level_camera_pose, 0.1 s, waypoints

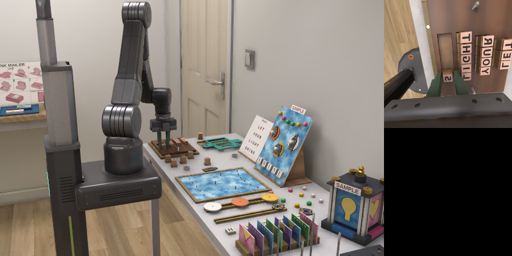R -130 614 1814, 0 100 0, 94 0 34, 25. Base. Camera 653, 0 28 96, 100 1 0
R468653703500600500594500534025 B500500500

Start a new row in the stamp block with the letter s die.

R468654703499600500594500535027 B500499500
